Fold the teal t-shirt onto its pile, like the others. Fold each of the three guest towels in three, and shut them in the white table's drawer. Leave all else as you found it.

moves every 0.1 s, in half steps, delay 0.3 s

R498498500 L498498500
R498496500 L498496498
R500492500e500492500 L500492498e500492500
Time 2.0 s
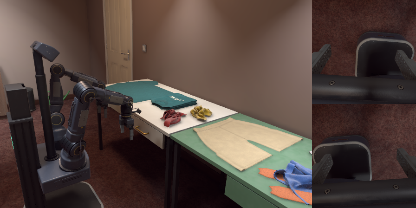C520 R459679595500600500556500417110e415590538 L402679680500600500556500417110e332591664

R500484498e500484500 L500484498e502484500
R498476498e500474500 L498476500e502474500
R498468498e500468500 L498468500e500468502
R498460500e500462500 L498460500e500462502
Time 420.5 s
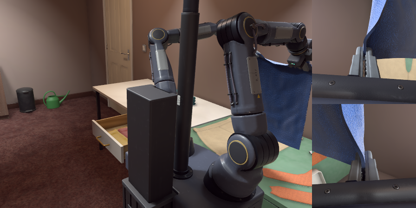C520 R663548502564564543553423536003e561510431 L630542550584554493447577464003e505526541

hold
hold
hold
R498498496500500500500
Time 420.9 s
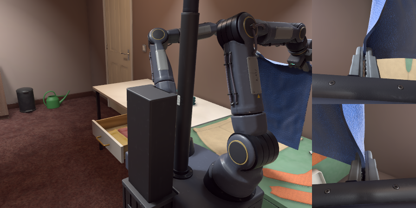C520 R663549502564564543553423536003e561510431 L630542551584554493447577464003e505526541

hold
hold
R500500496
hold
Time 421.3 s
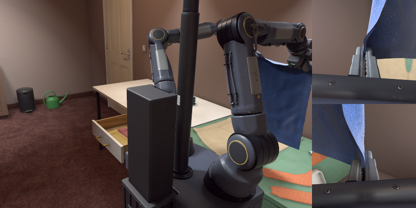C520 R662549502564564543553423536003e561510431 L630542550584554493447577464003e505526541

hold
hold
hold
hold
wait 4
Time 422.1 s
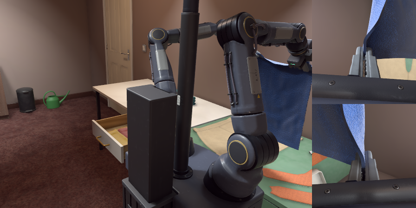C520 R663549501564564543553423536003e561510431 L630542550584554493447577464003e505526541

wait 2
B500502500
B500506500
B500510500
B499513500
B499516500
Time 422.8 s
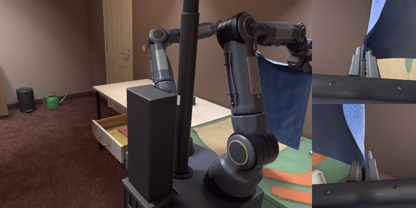C520 R662549502564564543553423536003e560510432 L629542551584554493447577464003e504526542

B499520500
B499523500
R498498500 B499527500
B499530499
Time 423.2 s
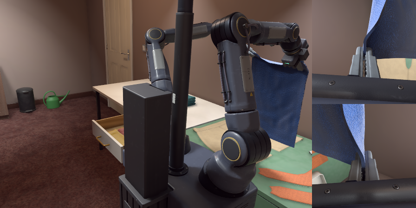C520 R658549508564564543553423536003e556510437 L625542557584554493447577464003e500525548

B498534499
B498536500
B498539500
B498543500
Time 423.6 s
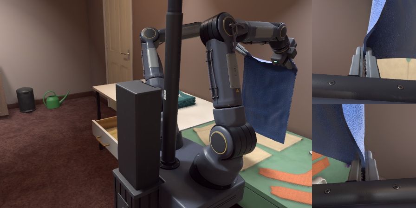C520 R651549517564564543553423536003e550510445 L619542565584554493447577464003e494526555

B498545500
B497548499
B497550499
B497553500
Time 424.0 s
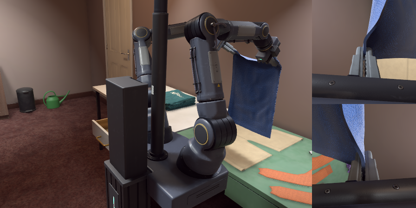C520 R639549533564564543553423536003e537510463 L606542582584554493447577464003e481525573

B498554500
B498558499
B497562499
B496563500
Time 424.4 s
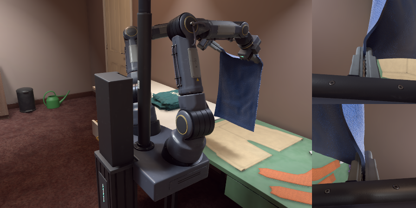C520 R625549551564564543553423536003e523510481 L592542600584554493447577464003e467526591

B497564500
B497565499
B497569499
B496568499
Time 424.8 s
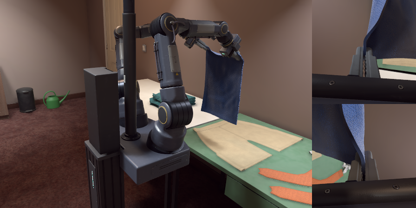C520 R608549573564564543553423536003e506510503 L575542622584554493447577464003e451526613

B496571500
B497571500
L500498494 B497574499
B496573499
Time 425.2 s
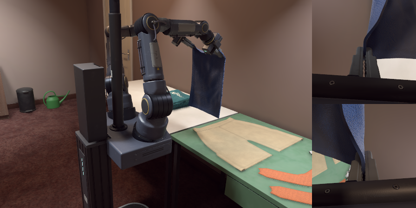C520 R592549594564564542553423535003e492510521 L560542643584554493447577464003e437526632

B496575499
B496575500
B496574500
B497574499
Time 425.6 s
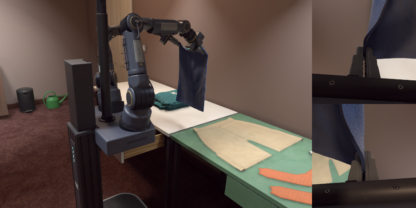C520 R570549622564564542554423535003e468510553 L538542671584554492447577464003e413525664

B497576499
B496576499
B496576499
B496575499
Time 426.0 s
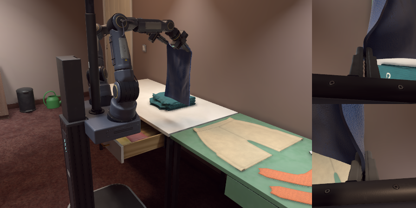C520 R553549645564564542554423535003e453510573 L521542694584554492447577464003e398525683

B496574500
B496574500
B497573499
B497570499
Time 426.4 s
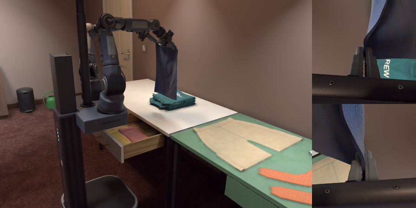C520 R531549675564564542554423535003e428510606 L499542724584554492447577464003e373526717

B497569499
B496569500
B496567500
B497567499
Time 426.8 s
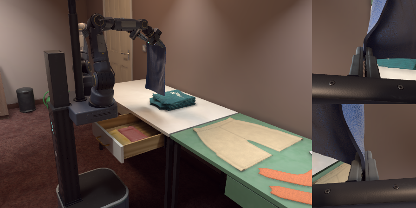C520 R512549700564564542554423535003e409510631 L480542749584554492447577464003e355525742

B497563499
B497563500
B497559500
B497558499
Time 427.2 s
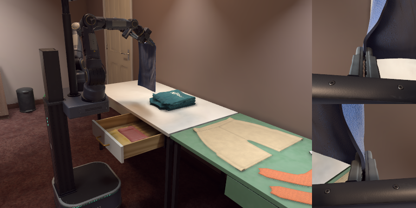C520 R495549723564564542554423535003e392510655 L463542773584554492447577465003e338525766

B497554499
B498551500
B498549500
B498547499
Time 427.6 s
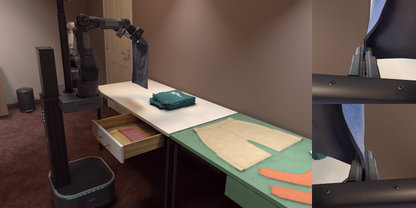C520 R479549744565564542554423535003e376510675 L447542793584554492447577465003e323525786

B497545499
B498541500
B498539500
B498534500
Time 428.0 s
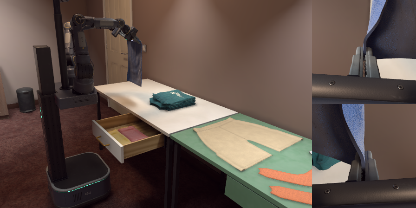C520 R467549761565564542554423535003e364510692 L435542810584554492447577465003e310525803

B498532500
B499529500
B499526500
B499523499
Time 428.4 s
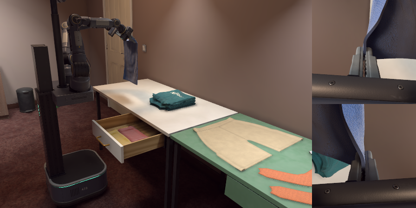C520 R459549772565564542554423535003e357510702 L427542821584554492447577465003e303525813

B499519499
B499515500
B499512500
B500508500
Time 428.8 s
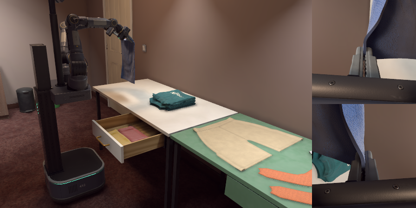C520 R452549781565564541554423535003e349510713 L420542831584554491447577465003e295525824

B500505500
hold
hold
hold
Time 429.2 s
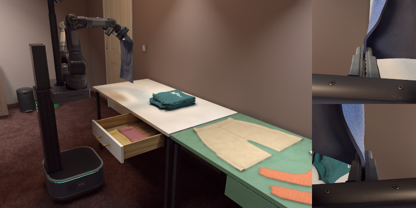C520 R450549784565564542554423535003e347510716 L418542834584554491447577465003e293525827

hold
hold
hold
hold
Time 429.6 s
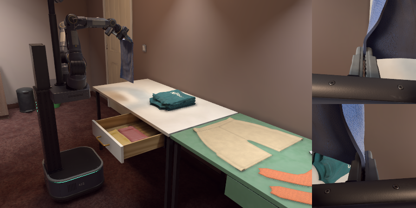C520 R450549784565564542554423535003e346510716 L418542834584554491447577465003e293525827

hold
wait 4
R486500484500500502500e486502498 L484498484500500502500
R472502475498500502500e470504495 L468500475498500504500
R463502469498498502500e464504493 L459502469498500504500
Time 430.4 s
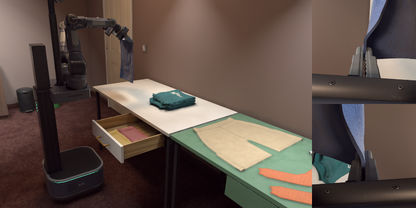C520 R450549784565564542554423535003e346510716 L418542834584554491447577465003e293525827

R463504469496500504500e464506495 L461506469498500504500
R465508469496500504500e466506493 L463508469496500504500
R467510469498498504500e474500478 L463510469496500506500
R465512469498498504500e481494462 L461514465498500506500
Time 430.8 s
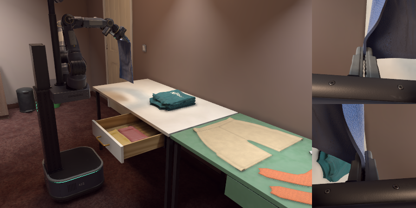C520 R442550779563566541556425536003e339511714 L410543828582556491445575463003e286522822

R463514467496500506500e483496462 L461514463498500506500
R463518467496500506500 L459516467496500506500
R465520469496498504500 L461518469496500506500
R465520469496498504500 L463520467496500504500
